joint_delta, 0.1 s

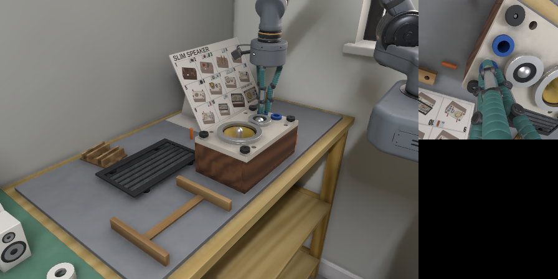R joints 41 -64 28 119 -10 38 124, 473 23 139, 0 0 -100, -93 36 0, 11. Torso joints 856. Base. Camera 23 861 524, 55 -70 -47, -79 -62 0

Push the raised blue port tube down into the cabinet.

R498502462514486534517500 T499
